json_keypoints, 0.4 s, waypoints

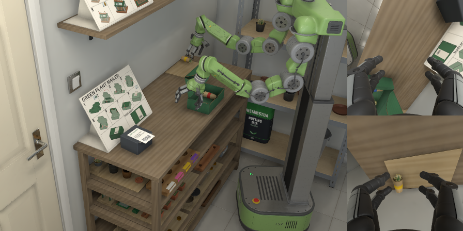R 566 -486 101, 16 -19 -97, 59 81 -6, 64, tips 18 -40 147, 18 40 146, -18 40 147, -18 -40 147. L 612 192 142, 38 -7 -92, 93 6 37, 96, tips 18 56 147, 18 -56 147, -18 -55 147, -18 56 146. Base. Camera 653 2104 1306, 1 -84 -55, -100 -3 2
{"right": {"points": [547.0, -462.6, 217.3, 541.2, -519.2, 103.6, 590.4, -451.9, 98.3], "thumb": [17.9, -39.8, 146.7], "index": [18.4, 39.7, 146.3], "middle": [-18.4, 39.7, 146.7], "ring": [-18.4, -39.8, 146.5]}, "left": {"points": [566.6, 200.3, 253.1, 665.5, 195.9, 163.8, 557.8, 188.6, 120.6], "thumb": [18.3, 55.9, 147.1], "index": [18.4, -56.3, 146.8], "middle": [-18.4, -55.3, 146.9], "ring": [-18.4, 56.1, 146.2]}, "base": [0.0, 0.0, 0.000]}

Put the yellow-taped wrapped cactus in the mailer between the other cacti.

{"right": {"points": [583.1, -542.9, 212.5, 582.6, -595.1, 96.6, 634.0, -528.7, 96.8], "thumb": [17.9, -40.0, 146.7], "middle": [-18.4, 40.0, 146.8], "ring": [-18.4, -40.1, 146.6]}, "left": {"points": [566.6, 199.8, 253.3, 665.2, 195.4, 163.8, 557.8, 188.1, 120.8], "thumb": [18.3, 56.0, 147.1], "index": [18.4, -56.3, 146.9], "middle": [-18.4, -56.5, 146.8], "ring": [-18.4, 56.2, 146.1]}, "base": [0.0, 0.1, 0.000]}
